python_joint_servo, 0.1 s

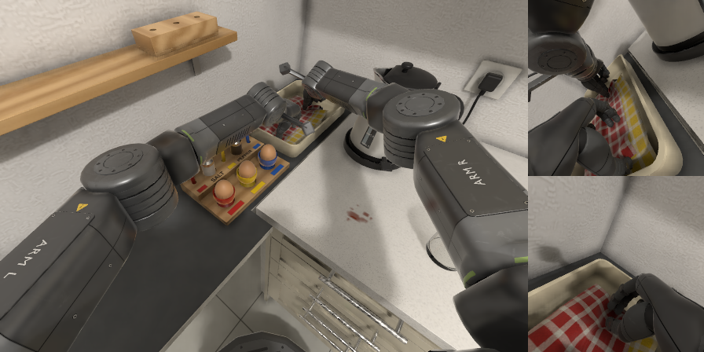R joints 91 19 -111 32 65 -41 75, 782 -311 25, 30 6 -95, 78 -59 20, 10, tips 15 35 124, 24 60 125, 6 60 126, -10 40 66, -22 39 60. L joints 83 -15 -86 37 60 -40 13, 645 -200 28, 26 -2 -96, -68 70 -20, 58, tips 15 -10 124, 24 -83 125, 6 -83 125, -10 -40 66, -21 -39 59. Torso joints 288. Base. Head -11 46. Camera 94 -18 475, 65 -14 -75, -20 -98 1
right.servo_j([1.583, 0.332, -1.935, 0.559, 1.140, -0.708, 1.309])
right.gripper.move(0.010)
right.move_thumb(0.015, 0.035, 0.124)
right.move_index(0.024, 0.060, 0.125)
right.move_middle(0.006, 0.060, 0.126)
right.move_ring(-0.010, 0.040, 0.066)
right.move_little(-0.022, 0.039, 0.060)
left.servo_j([1.455, -0.270, -1.493, 0.638, 1.041, -0.699, 0.228])
left.gripper.move(0.058)
left.move_thumb(0.015, -0.010, 0.124)
left.move_index(0.024, -0.083, 0.125)
left.move_middle(0.006, -0.083, 0.125)
left.move_ring(-0.010, -0.040, 0.066)
left.move_little(-0.021, -0.039, 0.059)
torso.move(0.288)
base.move(0.000, 0.000, 0.000)
head.move(-0.199, 0.801)

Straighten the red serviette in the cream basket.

right.servo_j([1.582, 0.331, -1.935, 0.557, 1.140, -0.708, 1.310])
right.move_ring(-0.010, 0.040, 0.067)
right.move_little(-0.021, 0.039, 0.060)
left.servo_j([1.456, -0.268, -1.491, 0.640, 1.040, -0.696, 0.228])
left.gripper.move(0.059)
left.move_thumb(0.016, -0.010, 0.125)
left.move_index(0.024, -0.084, 0.125)
left.move_ring(-0.010, -0.041, 0.065)
head.move(-0.201, 0.803)
